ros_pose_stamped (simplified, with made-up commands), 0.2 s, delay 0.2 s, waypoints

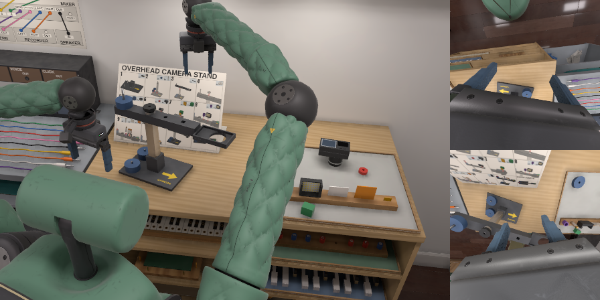R 810 193 364, 0 1 -100, 56 -83 -1, 66. L 393 300 237, 0 0 -100, 0 100 0, 110. Base. Camera -276 -446 966, 72 36 -59, 45 -89 2
right_pose: {position: {x: 0.8096, y: 0.1928, z: 0.3637}, orientation: {x: -0.956, y: -0.292, z: 0.000, w: 0.004}}
right_gripper: {position: 0.0660}
left_pose: {position: {x: 0.3933, y: 0.3001, z: 0.2370}, orientation: {x: 0.000, y: -1.000, z: 0.000, w: 0.001}}
left_gripper: {position: 0.1100}
base: {forward: 0.0000, left: 0.0000, turn_left: 0.000}

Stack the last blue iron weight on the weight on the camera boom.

right_pose: {position: {x: 0.8593, y: 0.1171, z: 0.3037}, orientation: {x: -0.963, y: -0.271, z: -0.002, w: 0.001}}
left_pose: {position: {x: 0.3931, y: 0.3004, z: 0.2374}, orientation: {x: 0.000, y: -1.000, z: 0.000, w: 0.001}}
base: {forward: -0.0002, left: 0.0005, turn_left: 0.000}
